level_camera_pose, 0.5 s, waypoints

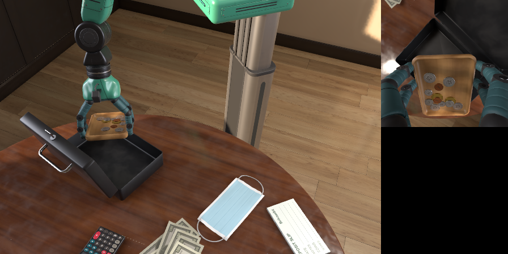R -221 692 693, 3 95 -32, -99 0 -11, 104, tips 18 -60 147, 18 60 147, -18 60 147, -18 -60 147. Camera 821, 0 70 71, 100 0 0
R445673423503595468401500489104t500500500i500500500m500500500r500500500

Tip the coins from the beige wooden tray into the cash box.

R446667414507577436401501490089t500518501i500471501m500471501r500530501
